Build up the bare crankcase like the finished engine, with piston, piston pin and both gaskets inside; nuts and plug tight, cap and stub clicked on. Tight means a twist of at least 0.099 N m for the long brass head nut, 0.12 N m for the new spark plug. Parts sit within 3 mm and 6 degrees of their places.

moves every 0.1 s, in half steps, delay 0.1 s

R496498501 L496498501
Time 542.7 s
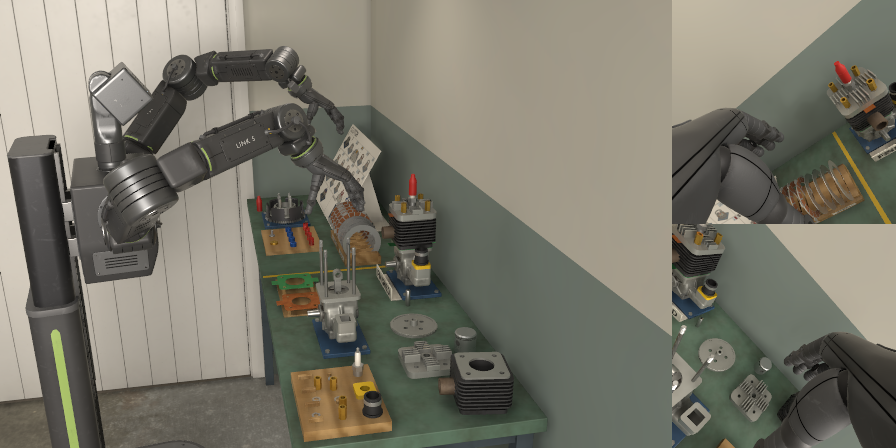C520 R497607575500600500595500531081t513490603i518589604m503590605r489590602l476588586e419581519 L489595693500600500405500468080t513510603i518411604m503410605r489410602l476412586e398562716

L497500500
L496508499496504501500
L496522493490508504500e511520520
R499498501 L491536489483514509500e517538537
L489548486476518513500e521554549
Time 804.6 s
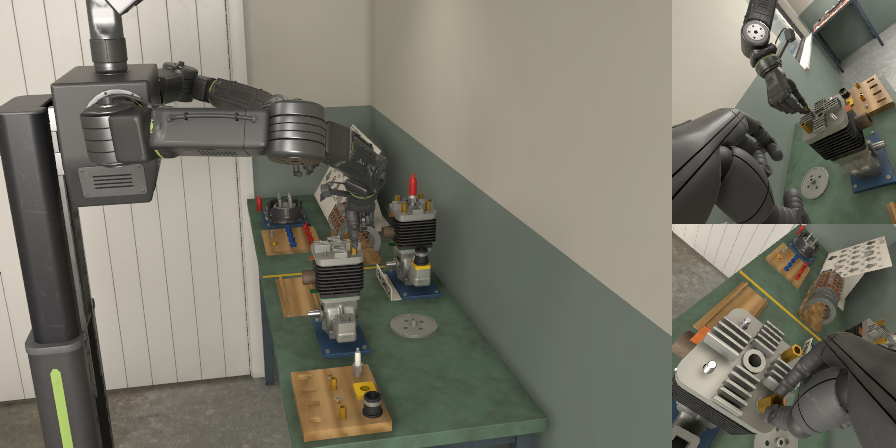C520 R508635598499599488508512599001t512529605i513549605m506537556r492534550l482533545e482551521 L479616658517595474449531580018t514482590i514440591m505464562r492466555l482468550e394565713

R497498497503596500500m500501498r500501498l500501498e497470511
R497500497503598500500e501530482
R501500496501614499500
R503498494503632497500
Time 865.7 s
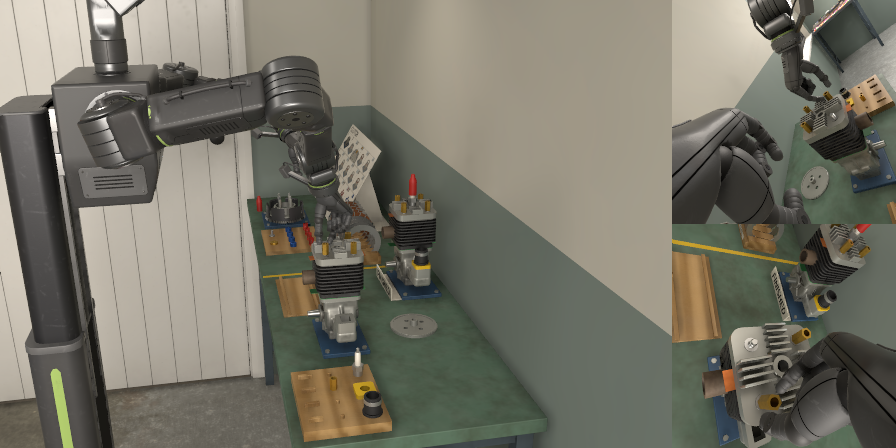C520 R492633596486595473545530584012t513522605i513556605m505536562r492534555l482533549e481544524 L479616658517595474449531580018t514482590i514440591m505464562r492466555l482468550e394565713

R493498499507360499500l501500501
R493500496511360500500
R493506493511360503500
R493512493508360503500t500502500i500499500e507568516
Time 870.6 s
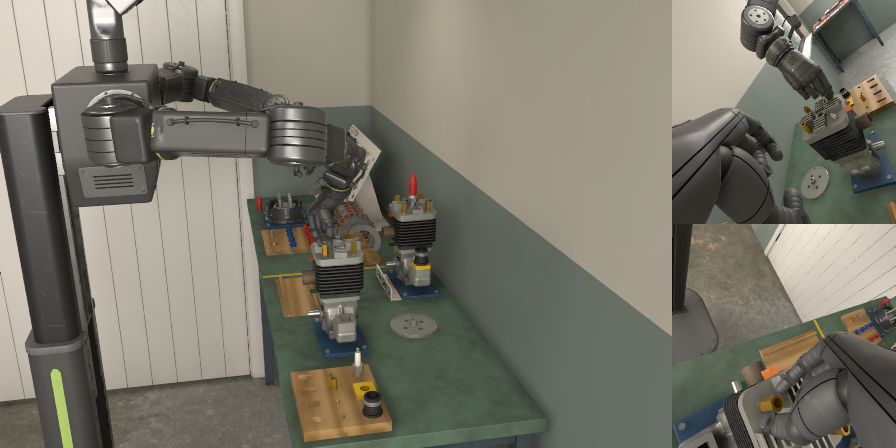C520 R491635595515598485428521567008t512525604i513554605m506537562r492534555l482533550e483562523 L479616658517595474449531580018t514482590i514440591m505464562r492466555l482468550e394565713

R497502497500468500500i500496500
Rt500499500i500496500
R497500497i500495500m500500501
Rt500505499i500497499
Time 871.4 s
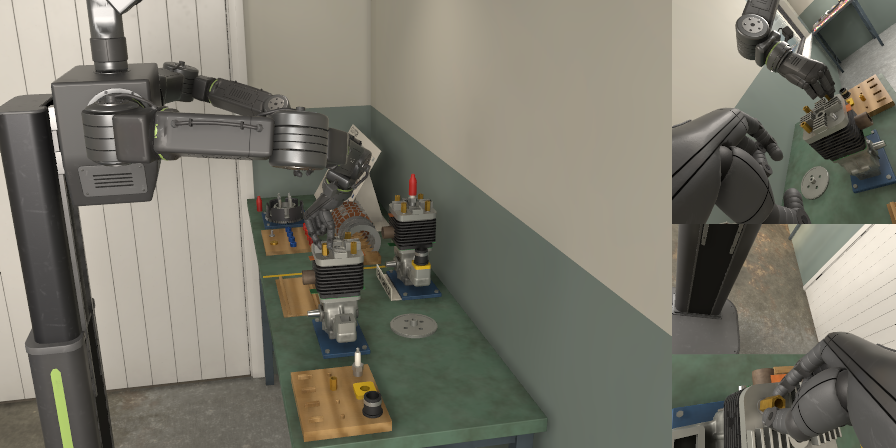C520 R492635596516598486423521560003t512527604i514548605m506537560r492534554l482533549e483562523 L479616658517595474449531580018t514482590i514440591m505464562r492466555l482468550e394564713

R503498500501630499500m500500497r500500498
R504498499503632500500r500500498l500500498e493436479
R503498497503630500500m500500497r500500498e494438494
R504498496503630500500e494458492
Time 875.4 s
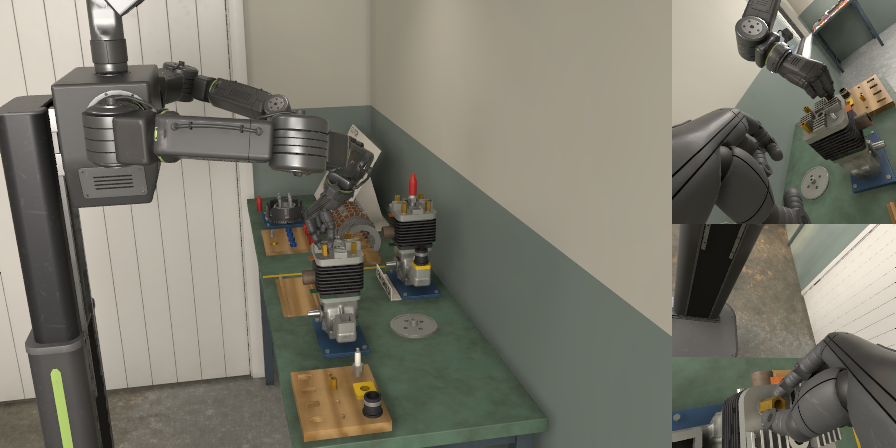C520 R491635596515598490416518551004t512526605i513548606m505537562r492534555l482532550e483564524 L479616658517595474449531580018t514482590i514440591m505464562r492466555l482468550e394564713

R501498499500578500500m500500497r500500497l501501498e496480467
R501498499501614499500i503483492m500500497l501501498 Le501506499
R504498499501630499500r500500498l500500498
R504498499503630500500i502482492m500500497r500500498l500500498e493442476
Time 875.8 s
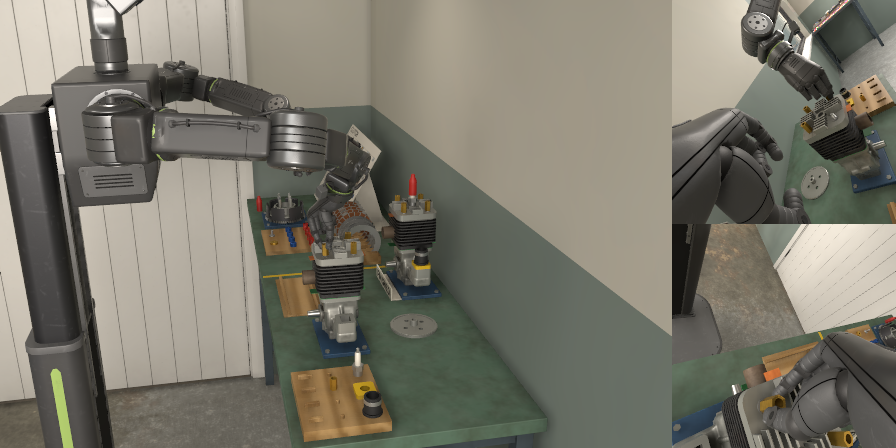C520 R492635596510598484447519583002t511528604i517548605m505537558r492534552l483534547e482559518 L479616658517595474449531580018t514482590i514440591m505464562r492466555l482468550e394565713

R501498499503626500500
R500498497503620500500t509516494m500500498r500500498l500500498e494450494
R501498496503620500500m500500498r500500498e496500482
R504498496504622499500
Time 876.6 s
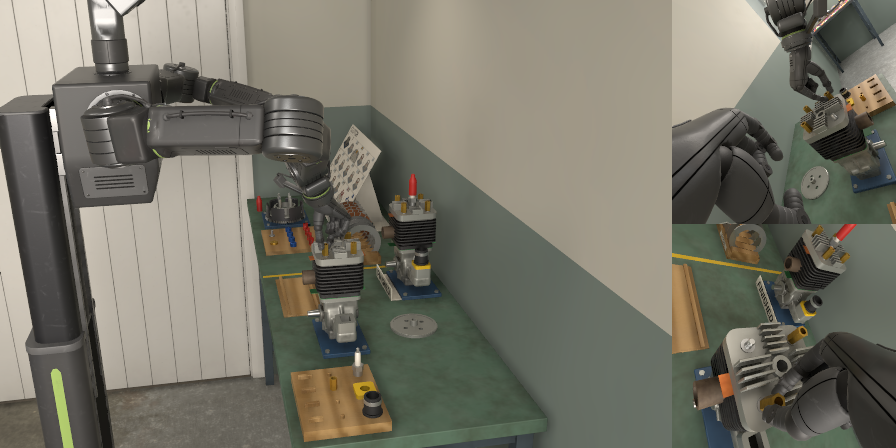C520 R492636595486599491580517558002t515528604i515549605m505537554r492534548l482534544e482558517 L479616658517595474449531580018t514482590i514440591m505464562r492466555l482468550e394565713

R497498494500636497500e511458599
R496500493497636497500t502517494m500500499r500501499l500501499e504432617
R496498493497636497500e495426627
R494498494497624497500t501511496i501488495e489444610
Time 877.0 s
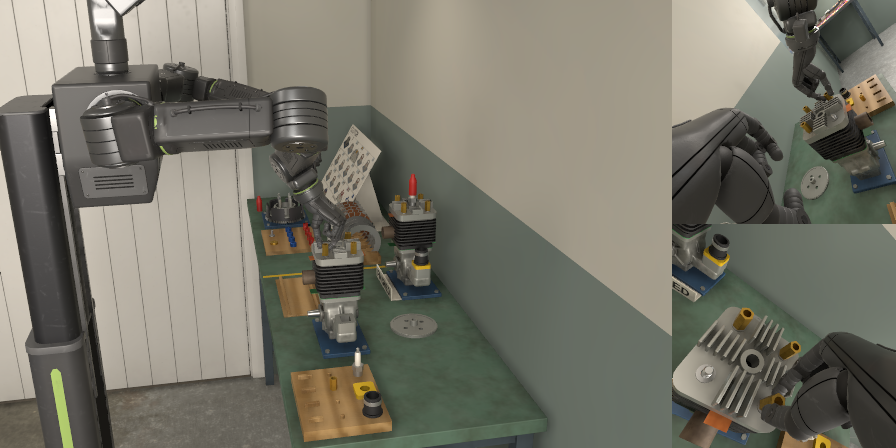C520 R492636595484599504597517482002t515528604i514549605m505538553r492535548l482535543e483549534 L479616658517595474449531580018t514482590i514440591m505464562r492466555l482468550e394565713

R494498494497588497500t501503499i500497499m500500501r500499501l500499501e490470572
R496496496497542500500t501499500i500501500m500500501l500499501e493482538
R499486496499494501500t501498500i501501500
R500480497500456503500i500501500
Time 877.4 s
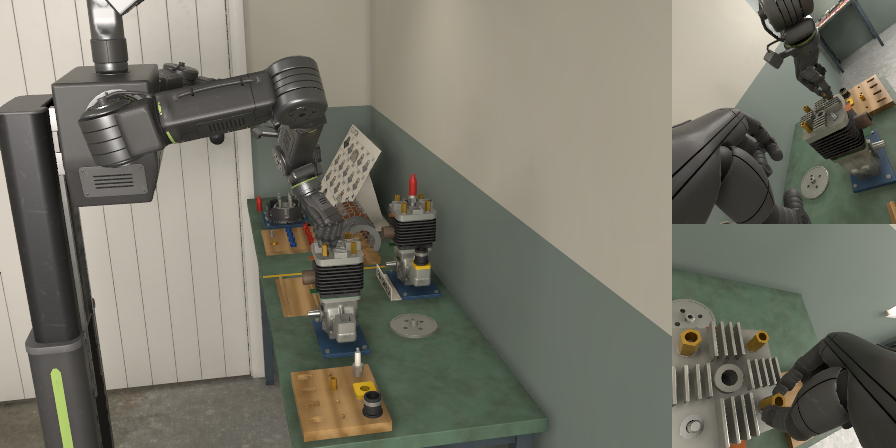C520 R492635595489599510578515439005t514527605i514551606m505538553r492534548l481534543e481544543 L479616658517595474449531580018t514482590i514440591m505464562r492466555l482468550e394565713

R500484500501416507500t500498500i500502500
R501492501504386510500t499496500i499505500m500499502r500500501l500500501
R500498503503368508500m500499505r500500503l500500503e501502422
R499498501501362504500t499498500i499503500m500499506r500499503e500510418
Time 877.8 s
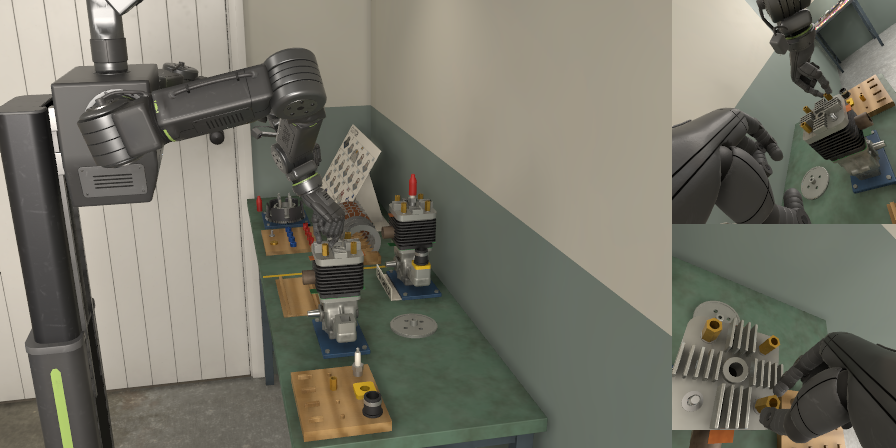C520 R492633595480598501598520495010t514523604i514555606m505537555r492534549l481534544e482542534 L479616658517595474449531580018t514482590i514440591m505464562r492466555l482468550e394565713

R497498500501362501500t499499500m500500505r500500505l501499504e500526418
R496498501500362500500t499500500m500500502l501499503
R496498501503362500500t499500500m500500502r500500504l501499503e497524443
R496500501503364500500m500500502r500500502
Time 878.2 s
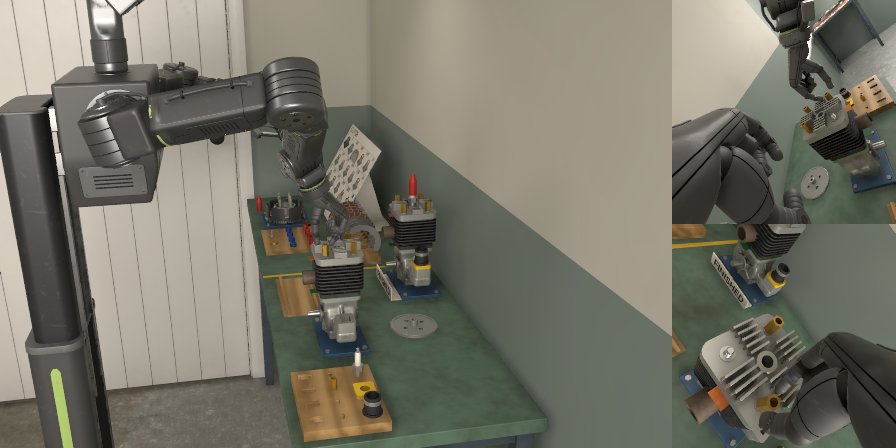C520 R492633595483598487577521561011t513522604i513556606m506537560r492534554l482533548e481544522 L479616658517595474449531580018t514482590i514440591m505464562r492466555l482468550e394565713

R496500501503368500500e499522470
R497498500503370500500m500500502l500500501e503548477
R496498499508370500500
R493498496513366501500
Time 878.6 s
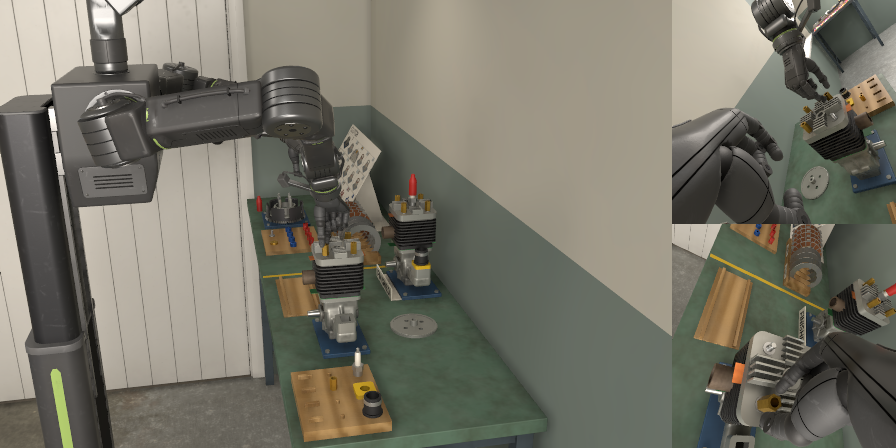C520 R492633596497598479510521597011t513523604i513556606m506536562r492534555l482533550e482551517 L479616658517595474449531580018t514482590i514440591m505464562r492466555l482468550e394565713

R494504494511362503500
R493510496507364504500t500503500i500496500
R493514499503382503500t500505500i500494500e509548551
R494512500501410501500i500494500e507526549
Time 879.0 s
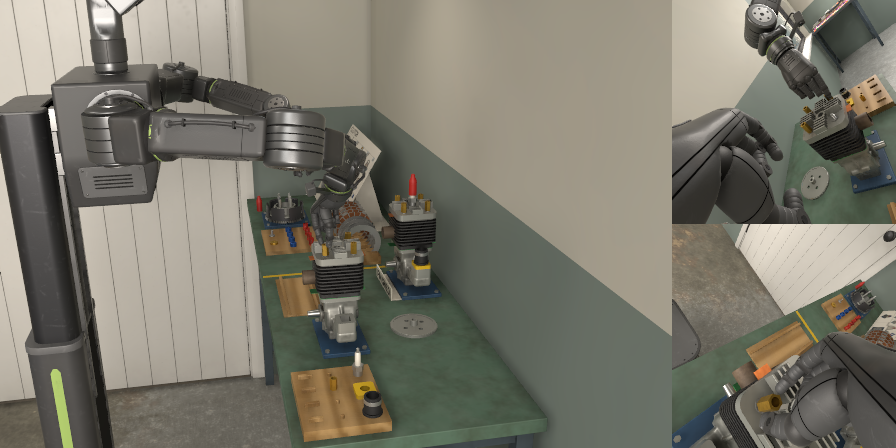C520 R492634595509599487437516576009t513524604i513554606m506536563r492534555l482533550e483564520 L479616658517595474449531580018t514482590i514440591m505464562r492466555l482468550e394565713

R496506499501446499500t499504500i500493500
R497502497501474499500t499500500i500493500
hold
Rt500508498i501492497m500500499
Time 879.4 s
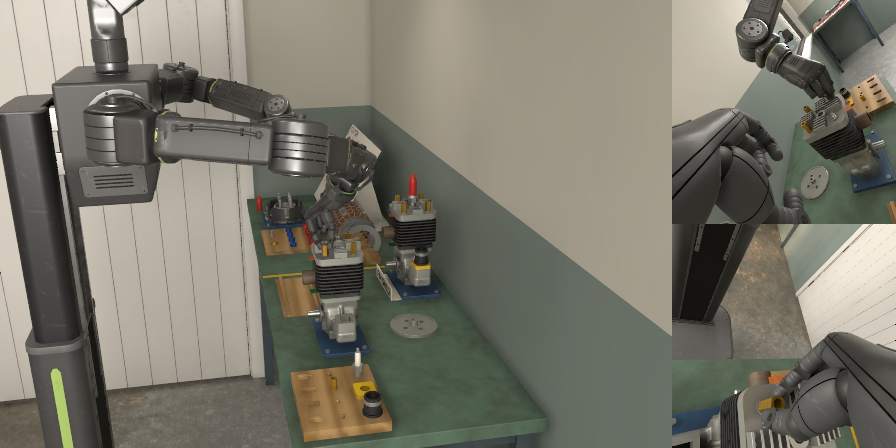C520 R491635596512599492416515552005t513525605i513549607m506536563r492534555l482533550e483566524 L479616658517595474449531580018t514482590i514440591m505464562r492466555l482468550e394565713

Rt502516495i503486494m500500497r500500498l500500498
R500500497500508500500t502521493i504481491
R500498497500544500500t502519493m500500497r500500497l501500498
R503498497500588500500t502520493m500500497l501500498e494482458
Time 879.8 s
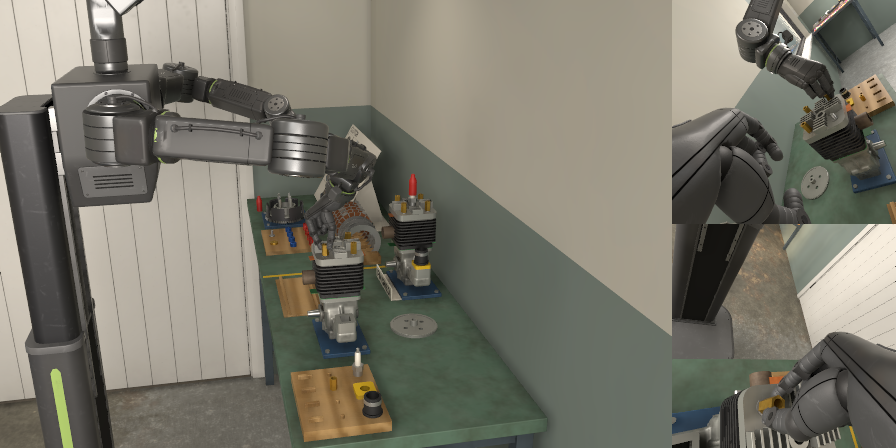C520 R491636596512599492417515554002t513527605i513547606m506536560r492534554l482533548e483566522 L479616658517595474449531580018t514482590i514440591m505464562r492466555l482468550e394565713

R503498497500618500500r500500498
R503498497503630500500t503519493m500500497r500500498l500500498e491448458
R503498497503628500500
R503498497503624500500i504480491m500500497r499500498l500500498e494430492
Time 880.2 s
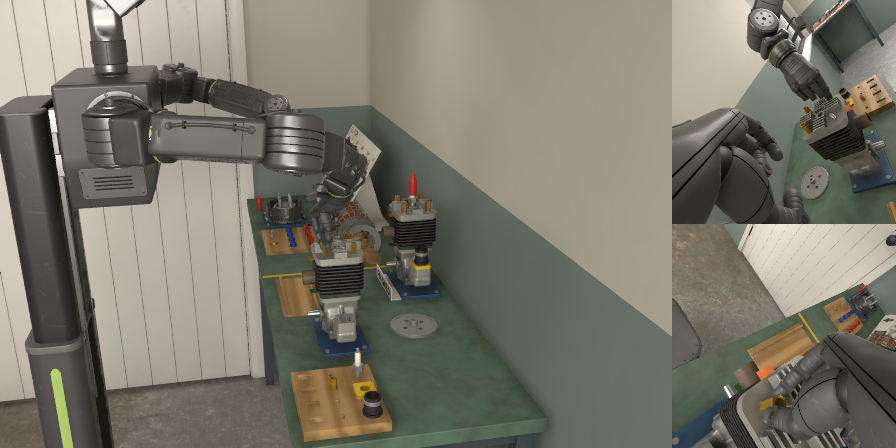C520 R492636596505599485468516594002t512528604i513549606m506537557r492533551l483533546e482558515 L479616658517595474449531580018t514482590i514440591m505464562r492466555l482468550e394565713

R500498497503618500500e494476483
R500498494503618500500t502517494m500500498r500500498l500501498e494522475
R500498494504624499500
R501498493503630497500
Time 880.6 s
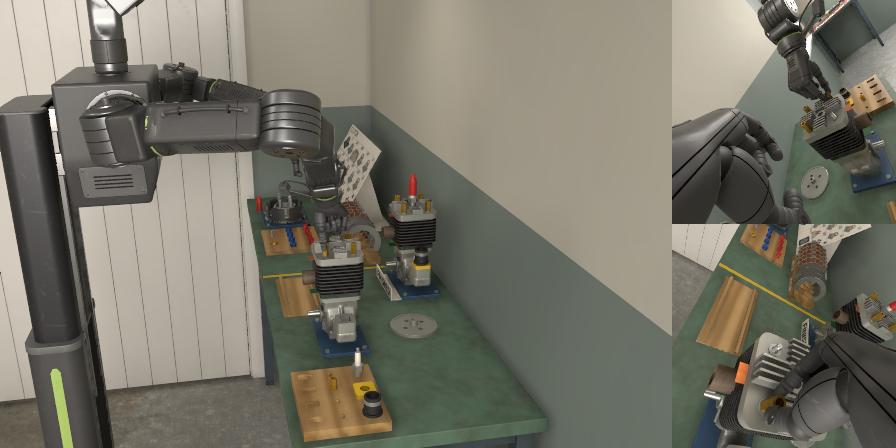C520 R492636596493599486537515592002t512529604i513549606m506537554r492533549l482533544e481557512 L479616658517595474449531580018t514482590i514440591m505464562r492466555l482468550e394566713

R500498494501634496500t504517494m500501499r500501499l500501499e509536528 Le504500499
R500498494500634497500e514516557
R497498494500634497500e517476585 Le503498500
R497498494500634497500e514442613
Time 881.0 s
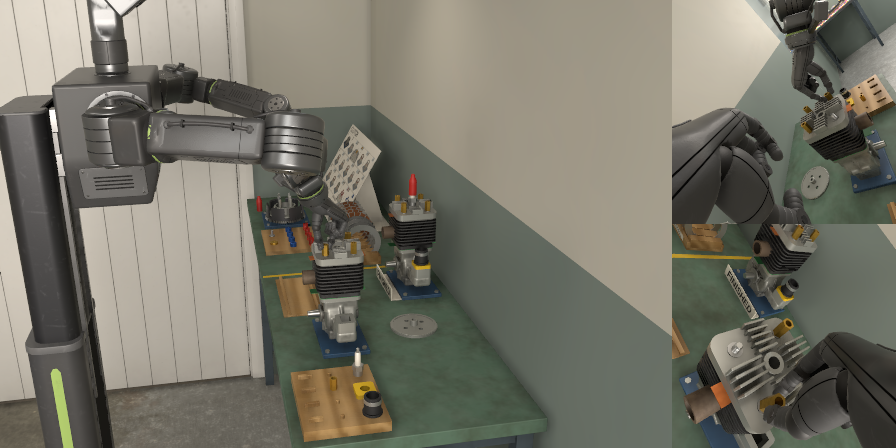C520 R492636596486599495591514538002t513529604i513549606m506538553r492534548l482534543e483561519 L479616658517595474449531580018t514482590i514440591m505464562r492466555l482468550e394565713

R496498493499634496500m500500499r499501499e507420626
R496498493497634497500e495416636
R496498493497612497500t501509497i502489496e486430619
R494498494497574497500t499500500i500501500m500500501r501499501e486452579
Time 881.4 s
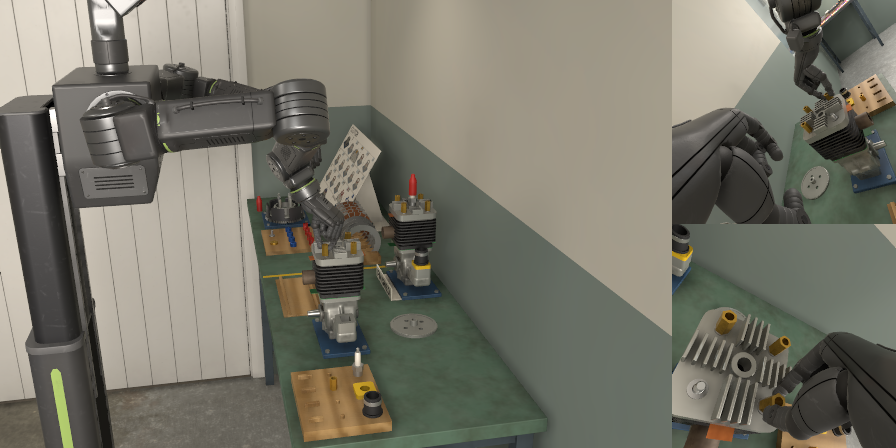C520 R492636595488599506591513462002t513528604i513549606m506538553r491535547l482535543e482547540 L479616658517595474449531580018t514482590i514440591m505464562r492466555l482468550e394565713

R496492496499526499500t500499500m500500501e490470535
R499484496500484500500t500498500i500501500e493472504
R500482497501444504500t500498500i499501500
R501486499503408508500t500497500i499502500
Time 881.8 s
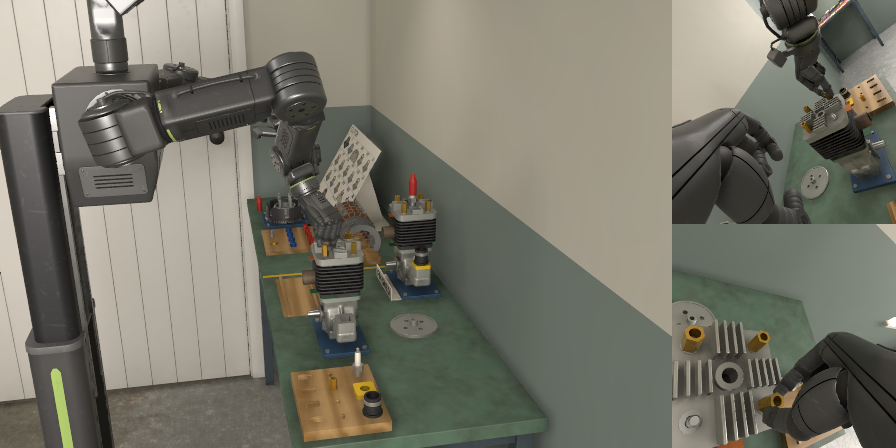C520 R492634595490599507585512449006t513526605i513551606m506538553r492534548l482535543e481542543 L479616658517595474449531580018t514482590i514440591m505464562r492466555l482468550e394565713

R500494500501382510500t500495500i499506499m500500502r500500502l500500501e505502415
R500498503501368507500t500497500i500505499m500499506r499501504l500499504e505516407
R499500501501364504500i500503499m500500504r499500504e503528404
R499500501501364501500l500499502e498528414
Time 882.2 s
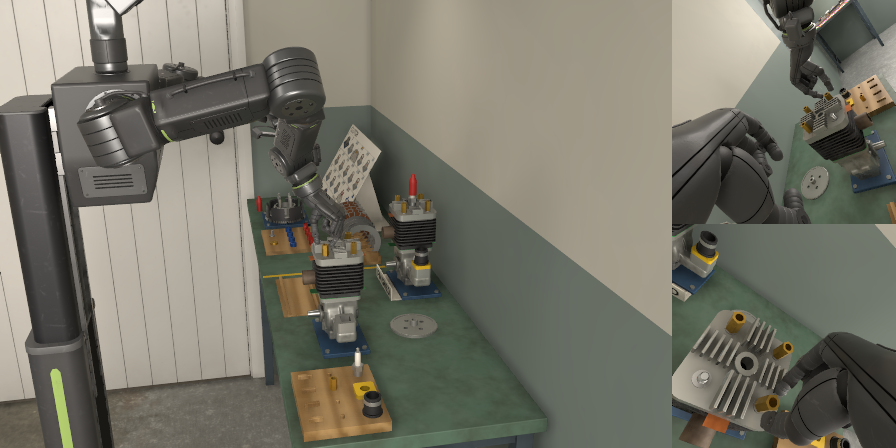C520 R492633595482598497597518515011t513523605i513556605m506537557r492534551l482534545e482543529 L479616658517595474449531580018t514482590i514440591m505464562r492466555l482468550e394565713

R497498500503364500500m499499503r500500502l500500501e496526425
R496498501503364500500r500500502l500500501e496524445
R496498501503368500500m500499503
R496498501503374500500m500500502r500500502l500500501e500522483
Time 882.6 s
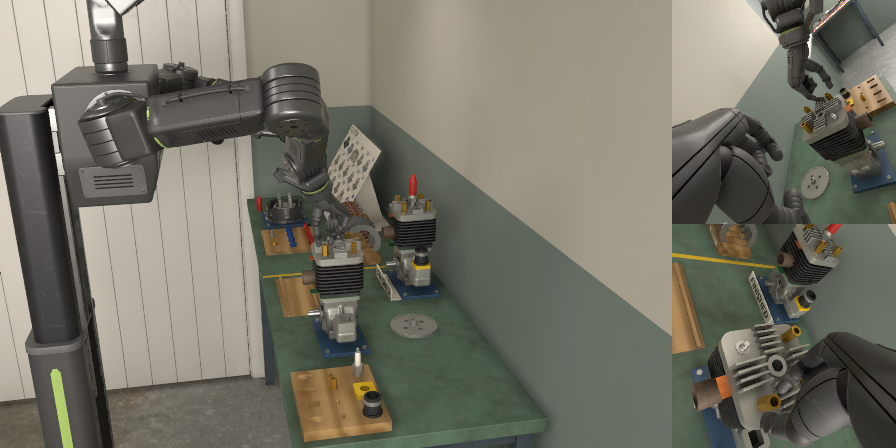C520 R492633595489598485556519581011t513523605i513556605m505536560r492534554l482534547e481546518 L479616658517595474449531580018t514482590i514440591m505464562r492466555l482468550e394565713

R497498500504378499500l500500501e503550480
R496498499510374501500l500500501
R496500496513368501500
R494506494511364503500l501500501
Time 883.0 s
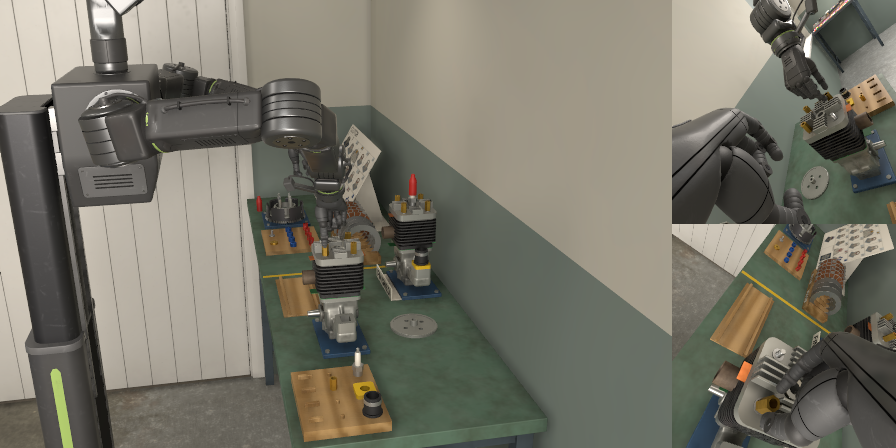C520 R492633596502599483486517598011t513523605i513557605m505536562r492534555l481534549e482557515 L479616658517595474449531580018t514482590i514440591m505464562r492466555l482468550e394565713

R493510496508370503500t500504500i500497500l501499501e510566544
R493512499503390503500t500505500i500496500e509544554
R494508500501418501500t500505500i500496500e507526549
R497504500500452500500t500505500i500495500e504512533
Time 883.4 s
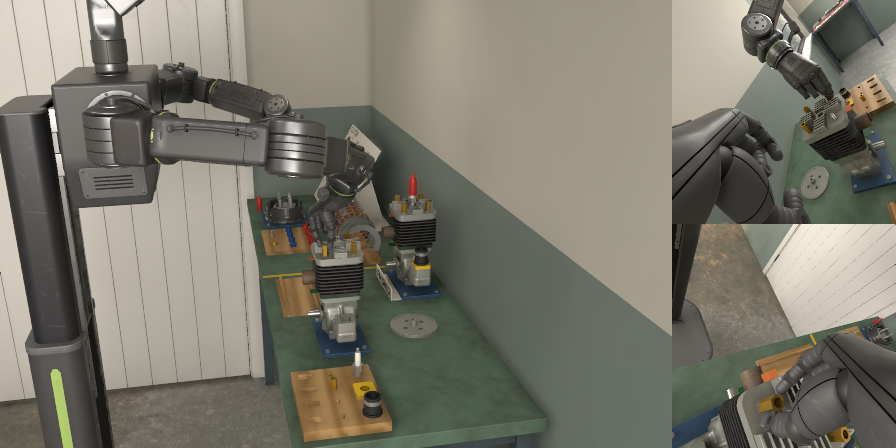C520 R492635595509599492424512564007t513526605i513554605m505536562r492534555l482533550e483566521 L479616658517595474449531580018t514482590i514440591m505464562r492466555l482468550e394565713

R497502497t500500499i501495500
Rt500500499i501495500
Ri501495500
Rt500507499i500496499
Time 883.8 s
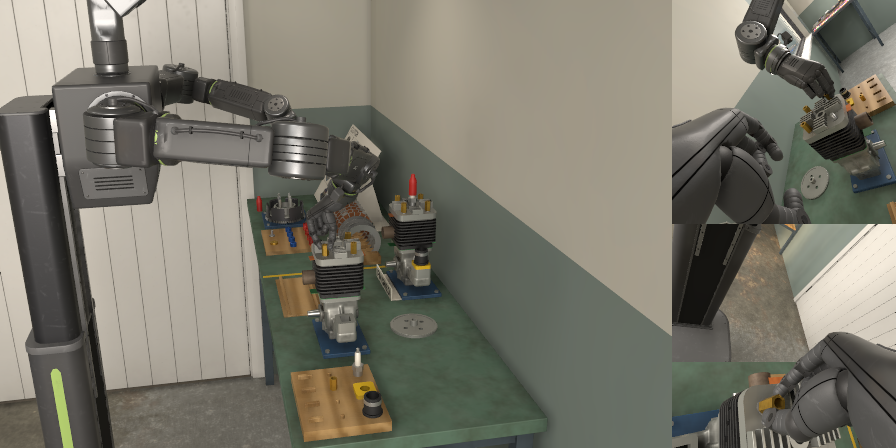C520 R491635596510599493415512552005t513526604i514550606m505536562r492534555l482533550e483566523 L479616658517595474449531580018t514482590i514440591m505464562r492466555l482468550e393566713

R500500497500514500500t501514497i501490496m500500498r500500498l500501499
R500500497500556500500t502520493i503484492m500500497l500500498
R501500499500600500500t502519493r500500497l501500498e490478445
R501500499501630499500t503519493i503483493m500500497l501500498
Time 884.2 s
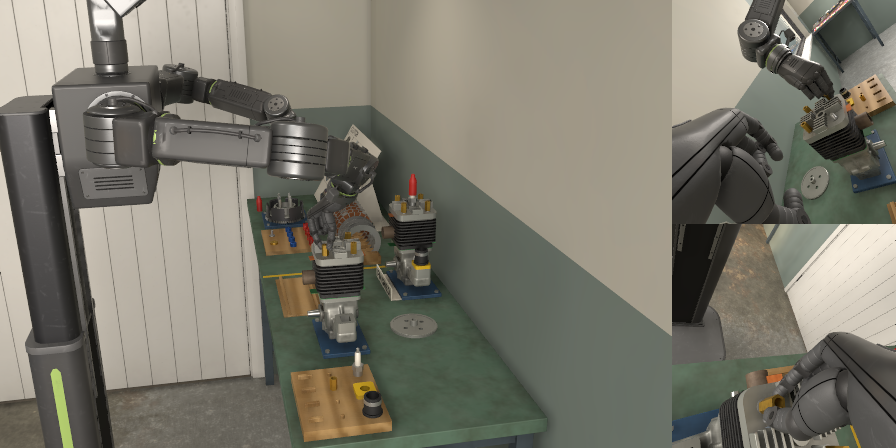C520 R492636596508599490432513572001t511529604i515548605m505536559r492534553l482533548e482565519 L479616658517595474449531580018t514482590i514440591m505464562r492466555l482468550e393565713

R501498499503636500500m500500497r500500498l501500498e490436456
R500498497504628499500r500500498l500500498
R500498497503618500500t506517494i499483492m500500497r500500498l500500498e494448486
R497500497503616500500e494498480
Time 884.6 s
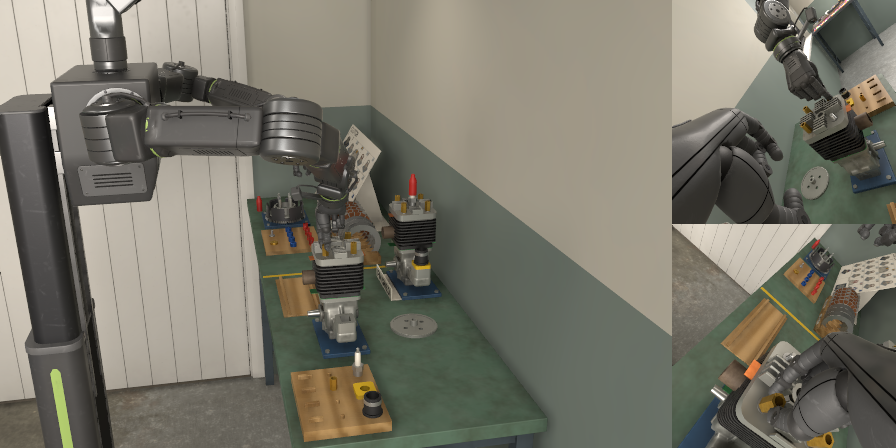C520 R492636595500599487502513599000t509530604i519548605m505536556r492534551l482533546e481554513 L479616658517595474449531580018t514482590i514440591m505464562r492466555l482468550e394565713

R499500496503622500500t509517494i498482492m500500498r500500498l500500498
R499498496503632497500
R501498496503638497500t513516494m500501498r500501498l500501499
R501498496501642496500e513536547
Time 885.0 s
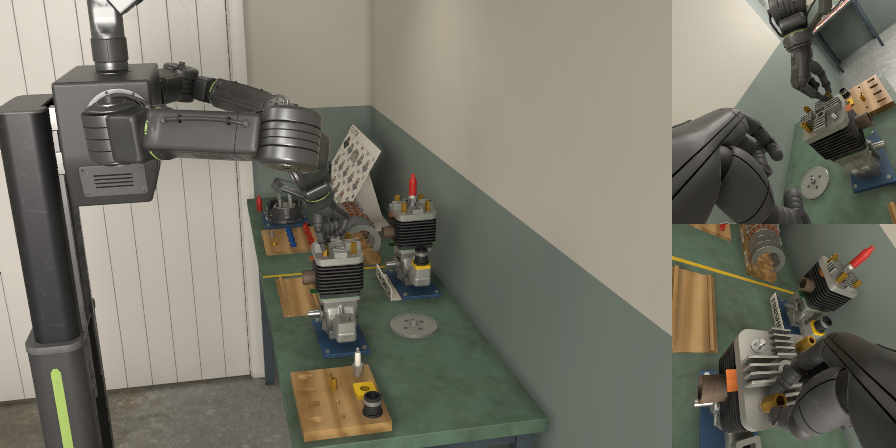C520 R492636596491599492569512571000t511530604i516549606m505537554r492534549l482533544e481561511 L479616658517595474449531580018t514482590i514440591m505464562r492466555l482468550e394565713

R500500494501642496500e520496582
R497500494500642497500i501482492r499501499l500501499e520442624
R496500496497642497500e512412647
R494498497497642497500t502517493e496400657
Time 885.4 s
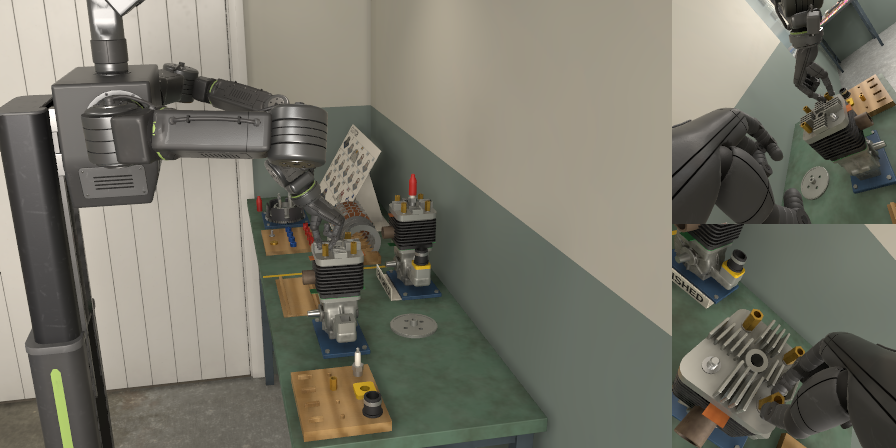C520 R492636595489599502599511495002t516529604i516549606m505537553r491535548l482535543e484556528 L479616658517595474449531580018t514482590i514440591m505464562r492466555l482468550e394565713

R494498497494642497500e479408657
R496498496497620497500t501509497i500490496e473432626
R497498497497580500500t501500500i500499500
R497492497499528499500t502499500i500501500
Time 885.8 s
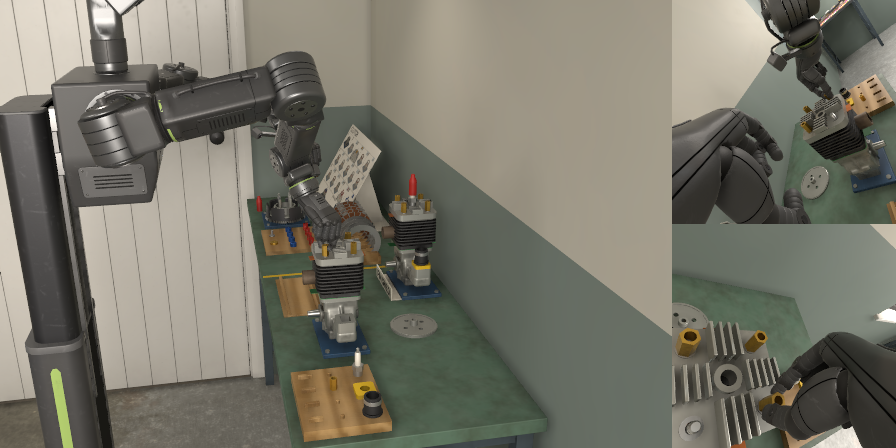C520 R492636595494600507571509431003t514528604i516550606m505537553r491535548l482535543e480543549 L479616658517595474449531580018t514482590i514440591m505464562r492466555l482468550e394565713

R499486496499484501500t503498500i500501500e494480503
R499482496500446500500t502498500i500502500e494468486
R500486497500412500500t501498500i500502500e500474463
R497496500500390500500t499496500i499505500m500499504r500500501l500499503e514512424
